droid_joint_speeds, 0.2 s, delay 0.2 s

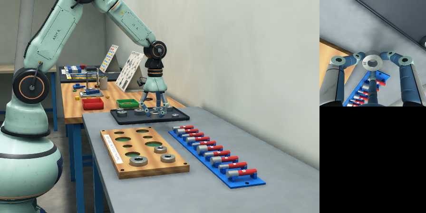R joints -6 15 110 -2 45 7, 430 49 53, 1 0 -100, 100 0 1, 42, tips 0 -29 146, 25 14 145, -25 15 146. Torso joints 243. Base. Camera 53 -1337 380, 27 94 -20, 96 -27 0

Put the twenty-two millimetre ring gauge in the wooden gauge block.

[0.42, -0.25, 0.38, 0.10, -0.13, -0.49, 0.81, 0.000, 0.000, 0.000, 0.000, 0.000, 0.000, 0.000, 0.000, 0.000, 0.000, 0.000, 0.000, 0.00]
